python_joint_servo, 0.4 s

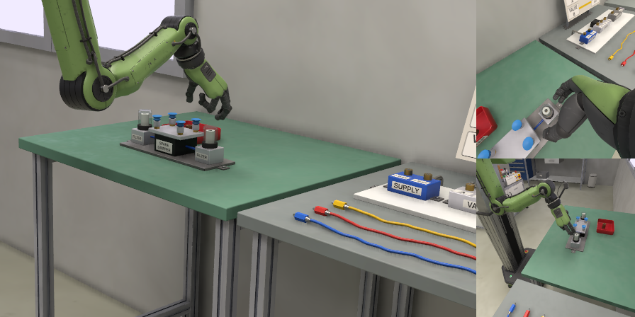R joints 7 5 110 -87 80, 521 -178 996, 32 52 -79, 40 -83 -38, 66, tips 15 6 124, 23 87 126, 7 87 125, -10 40 66. Torso joints 871. Base. Camera -894 -1442 1354, 75 61 -25, 64 -77 4
arm.servo_j([0.117, 0.095, 1.925, -1.523, 1.405])
arm.gripper.move(0.066)
arm.move_thumb(0.015, 0.006, 0.124)
arm.move_index(0.023, 0.087, 0.126)
arm.move_middle(0.007, 0.087, 0.125)
arm.move_ring(-0.010, 0.040, 0.066)
torso.move(0.871)
base.move(0.000, 0.000, 0.000)

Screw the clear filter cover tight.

arm.servo_j([-0.201, 0.123, 2.084, -0.936, 1.291])
arm.move_thumb(0.015, 0.005, 0.124)
arm.move_ring(-0.011, 0.041, 0.066)
